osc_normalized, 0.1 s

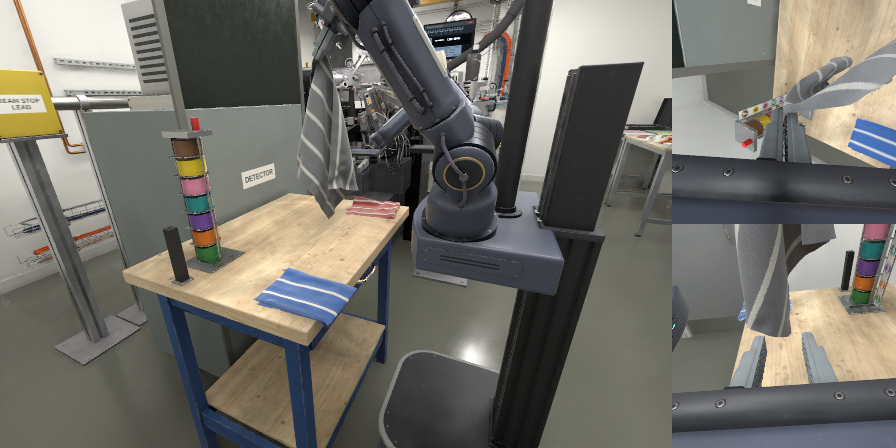R 436 -135 1028, 2 97 -24, 100 -2 0, 35. L 449 55 1361, 60 0 -80, -80 -1 -60, 2. Base. Camera 15 844 1247, 42 -83 -37, -90 -44 -3

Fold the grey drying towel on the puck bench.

[-0.020, 0.032, -0.001, -0.027, 0.012, -0.091, 0.36, 0.021, 0.004, -0.009, -0.004, -0.003, 0.062, 0.99, 0.000, 0.000, 0.000]
